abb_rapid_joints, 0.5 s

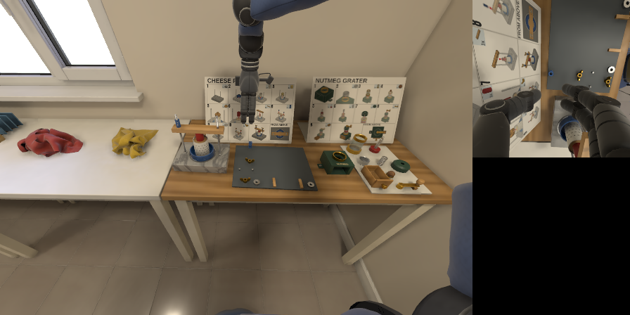R joints 131 24 -126 101 -67 33 -9, 770 -126 996, 0 0 -100, -99 16 0, 36, tips 0 -30 177, 15 28 178, -15 29 178. Torso joints 527. Base. Head -6 42. Camera 139 -13 1349, 73 -8 -68, -11 -99 0
MoveAbsJ [131.4,24.5,-125.7,101.5,-66.8,32.9,-8.7], vmax, fine, tool0;
g_MoveTo 36.0;
Set_thumb [0.0,-29.9,176.9];
Set_index [15.2,28.4,178.1];
Set_middle [-15.2,28.7,177.8];
Set_torso [527.3];
Set_base [0.0,0.0,0.0];
Set_head [-6.0,42.3];

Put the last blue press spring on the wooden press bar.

MoveAbsJ [125.7,26.6,-126.5,103.5,-64.6,25.8,-8.1], vmax, fine, tool0;
Set_thumb [0.0,-29.7,176.8];
Set_index [15.2,28.2,178.1];
Set_middle [-15.2,28.8,177.8];
